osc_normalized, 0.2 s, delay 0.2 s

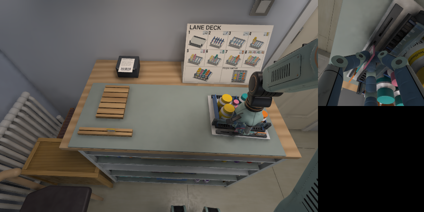R 371 -109 929, -5 -10 -99, 100 -4 -4, 0, tips 0 -10 147, 6 4 146, -6 4 146. Base. Head 3 54. Camera 46 214 1512, 59 3 -81, 5 -100 0

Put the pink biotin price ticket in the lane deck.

[0.000, 0.005, -0.019, -0.012, -0.015, 0.000, 1.00, 0.000, 0.000, 0.000, 0.000, 0.000, 0.000, 0.000, 0.000, 0.000, 0.000, 0.000, 0.000, 0.000, 0.000]
